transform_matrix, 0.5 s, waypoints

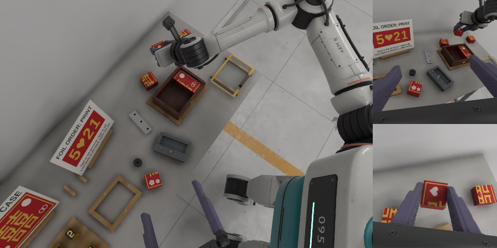R 580 -463 99, 46 -45 -76, -70 -71 0, 45. L 427 17 260, 47 -75 -46, -66 -65 38, 128. Camera 445 26 859, -1 -31 -95, -97 -23 9
right matrix: 0.544 -0.699 0.463 0.580 -0.533 -0.715 -0.453 -0.463 0.648 0.000 -0.762 0.099; gripper: 0.045
left matrix: 0.588 -0.655 0.474 0.427 -0.123 -0.652 -0.748 0.017 0.799 0.382 -0.465 0.260; gripper: 0.128

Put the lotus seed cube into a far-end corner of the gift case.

right matrix: 0.765 -0.013 0.644 0.557 -0.007 -1.000 -0.011 -0.414 0.644 0.004 -0.765 0.126; gripper: 0.043
left matrix: 0.588 -0.654 0.475 0.427 -0.124 -0.653 -0.747 0.017 0.799 0.381 -0.465 0.260
